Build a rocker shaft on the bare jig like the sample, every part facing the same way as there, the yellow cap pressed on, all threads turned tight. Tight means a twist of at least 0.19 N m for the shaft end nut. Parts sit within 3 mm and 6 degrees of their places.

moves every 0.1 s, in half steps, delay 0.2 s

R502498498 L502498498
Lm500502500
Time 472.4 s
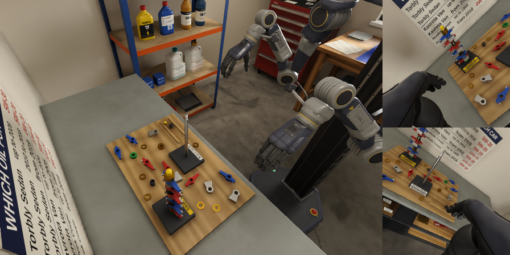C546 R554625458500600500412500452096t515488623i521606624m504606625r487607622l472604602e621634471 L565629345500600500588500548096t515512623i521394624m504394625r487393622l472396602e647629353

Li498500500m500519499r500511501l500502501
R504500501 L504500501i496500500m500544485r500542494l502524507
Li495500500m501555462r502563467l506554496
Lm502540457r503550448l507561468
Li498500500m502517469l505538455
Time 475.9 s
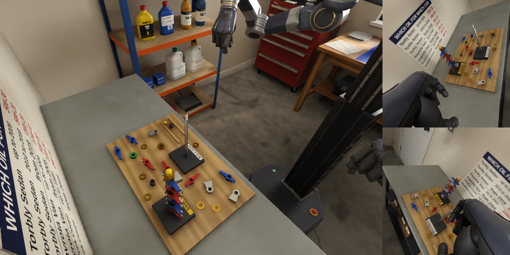C546 R535588435510599497468500405026t516518606i516576608m506543574r490540566l479539560e579590502 L596592305502600509599499483026t515481624i516424625m506456574r490460566l479461560e655608305

R487468482498490500500 L543454448504522499500e548434455
R495484493 L532464463502514500500e535448469
L522474477e523468483
R501498504500500500500 L511486492e509484493
L504496499500500500500
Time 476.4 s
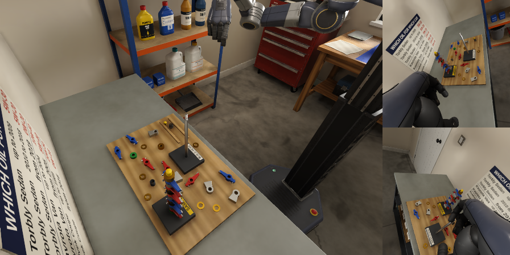C546 R531579429512599497480500402027t516518606i516576608m506543574r490540566l479540560e570577497 L607580290504599511593500464027t515482624i516424625m506456574r490460566l479461560e670590291

hold
hold
R504500501
R504500501
L504498503
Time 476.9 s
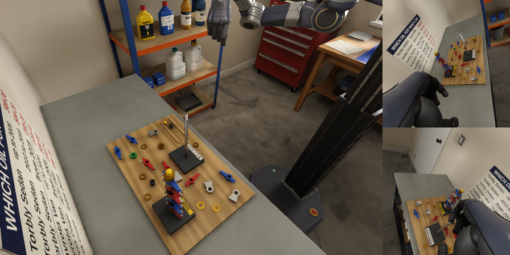C546 R530579429512599497481500402027t516518606i516576608m506543574r490540566l479540560e570577497 L608579289504599511593500464027t515482624i516424625m506456574r490460566l479461560e672588290

hold
L504498503
hold
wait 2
B502497501
B505490503
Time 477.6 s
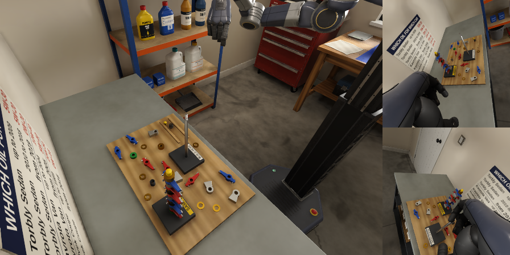C546 R530579429512599497480500402027t516518606i516576608m506543574r490540566l479540560e570577497 L608579289504599511593500464027t515482624i516424625m506456574r490460566l479461560e672588290

B510481505
B515472507
B520464509
B524457511
B527452512
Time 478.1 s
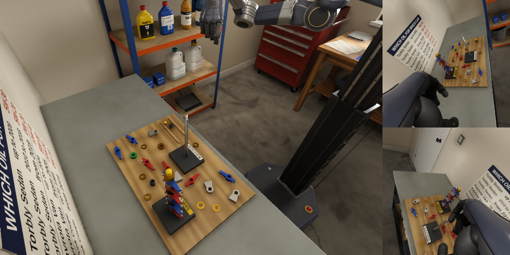C546 R520579433512599498483500402027t516518606i516576608m506543574r490540566l479540560e557577502 L600579295504599511594500466027t515482624i516424625m506456574r490460566l479461560e663588297

B529447514
B531444515
B532442515
B532442515
B532443515
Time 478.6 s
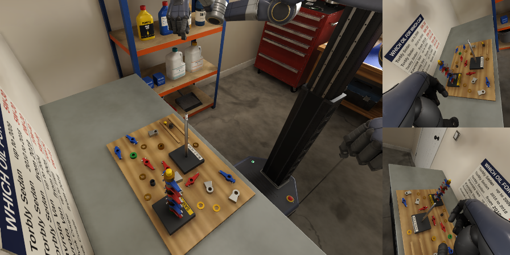C546 R493579442512599498487500401027t516518606i516576608m506543574r490540566l479540560e531577511 L580579307503599512596500471027t515482624i516424625m506456574r490460566l479461560e646588311

B531445514
B529448513
B525453512
B522459511
B518467509
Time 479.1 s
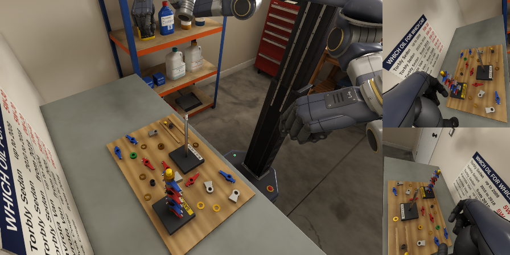C546 R461580451512599499493500400027t516518606i516576608m506543574r490540566l479540560e496577522 L555579321503599512597500476027t515482624i516424625m506456574r490460566l479461560e621589328

B514475507
B509483504
B505491502
hold
hold
